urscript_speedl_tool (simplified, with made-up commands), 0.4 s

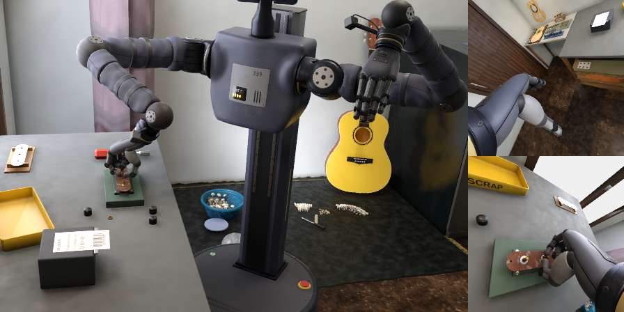R -269 701 1414, 0 100 0, -95 0 31, 2, tips 18 33 107, 19 56 109, 6 43 74, -10 40 66, -21 39 59. L 325 394 1217, 0 100 0, 45 0 89, 96, tips 15 12 123, 21 -106 124, 4 -106 125, -13 -107 122, -28 -104 102. Camera 740, 2 40 92, 100 -6 0

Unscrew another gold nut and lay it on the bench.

right: speedl(in_tool([0.002, 0.003, 0.000, 0.00, 0.00, -1.28]), a=5)
right: rq_move(255)
right: set_thumb([0.000, 0.014, -0.006])
right: set_index([0.001, -0.002, -0.006])
right: set_middle([-0.001, -0.001, -0.008])
right: set_ring([0.000, 0.000, -0.007])
right: set_little([0.003, 0.000, -0.009])
left: speedl(in_tool([0.000, 0.000, 0.000, 0.00, 0.00, 0.00]), a=5)
left: rq_move(0)
left: set_thumb([0.000, 0.000, 0.000])
left: set_index([0.000, 0.000, 0.000])
left: set_middle([0.000, 0.000, 0.000])
left: set_ring([0.000, 0.000, 0.000])
left: set_little([0.000, 0.000, 0.000])
